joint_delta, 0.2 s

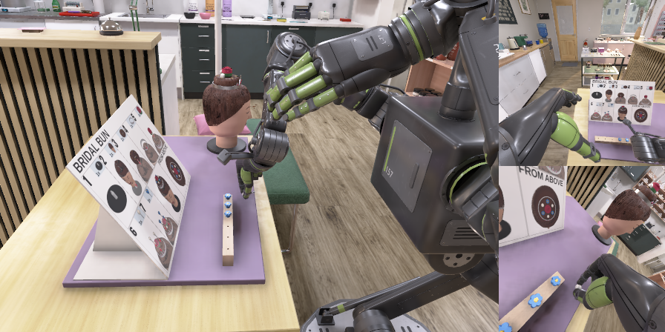R joints 117 17 -124 111 92 -96 158, 427 -155 785, 2 -6 -100, 29 -95 7, 1, tips 16 35 124, 16 57 125, 7 45 63, -10 42 56, -22 42 51. L joints 120 52 -52 123 92 -103 105, 358 150 1139, 30 -53 -79, -92 -37 -10, 96, tips 15 12 123, 21 -106 124, 4 -106 125, -13 -107 122, -28 -104 102. Torso joints 229. Base. Camera 471 631 1285, -6 -88 -47, -100 5 3

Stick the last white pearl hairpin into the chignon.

R514556471543424528428499t500510497i501491497m500500501r499500501l500500500
